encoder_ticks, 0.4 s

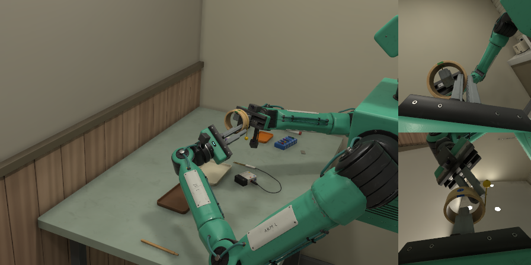R joints 40 49 -50 109 -11 39 76, 544 -93 330, 9 95 30, -99 12 -7, 0. L joints 39 11 -39 84 -40 76 -119, 520 -71 299, -47 -81 35, -75 16 -64, 8. Torso joints 688. Camera -55 1201 891, 45 -80 -40, -86 -51 5
2503,2608,1485,3288,1921,2486,2916,0,2488,2172,1603,3004,1592,2916,698,8,688

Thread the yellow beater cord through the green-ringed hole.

2492,2614,1490,3280,1926,2503,2908,0,2488,2172,1604,3004,1592,2916,698,0,688
